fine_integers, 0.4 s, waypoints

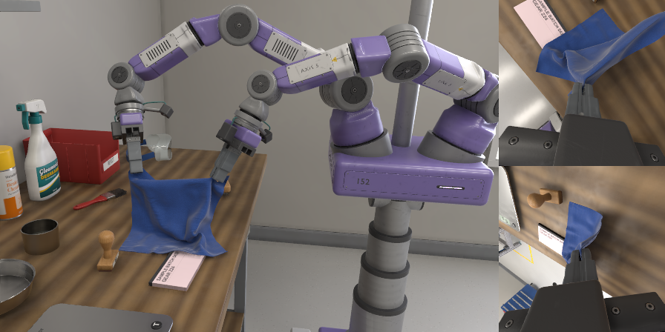R 273 -657 1047, 48 24 -84, -78 -33 -54, 2. L 277 -461 1047, 30 -42 -86, -75 -66 6, 2. Camera 1186 -284 1404, -93 -11 -34, -13 99 3
27310,-65725,104689,-21947,14403,-3835,194,27673,-46110,104718,25551,-11201,6649,236

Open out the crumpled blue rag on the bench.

21274,-65801,100268,-22183,12422,-3836,0,21650,-46247,100393,26108,-11455,6230,559
